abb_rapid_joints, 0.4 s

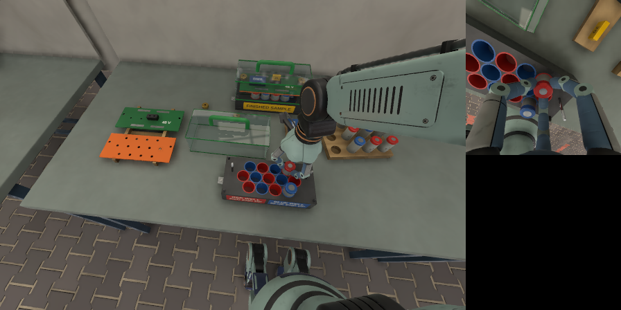R joints -15 -4 126 -4 47 107, 310 83 936, -1 0 -100, 1 -100 0, 26, tips 0 -21 146, 18 10 146, -19 11 146. Torso joints 184. Base. Camera 45 218 1417, 50 6 -86, 12 -99 0
MoveAbsJ [-14.9,-3.8,126.4,-3.7,47.4,106.8], vmax, fine, tool0;
g_MoveTo 25.8;
Set_thumb [0.0,-20.6,146.0];
Set_index [17.7,9.7,146.3];
Set_middle [-18.9,11.1,146.1];
Set_torso [183.5];
Set_base [0.0,0.0,0.0];

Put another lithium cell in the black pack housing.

MoveAbsJ [-14.9,-3.6,126.5,-3.7,47.1,106.8], vmax, fine, tool0;
g_MoveTo 28.2;
Set_thumb [0.0,-22.8,146.1];
Set_index [19.8,10.8,146.4];
Set_middle [-21.0,12.1,146.2];
Set_base [-0.1,0.0,0.0];
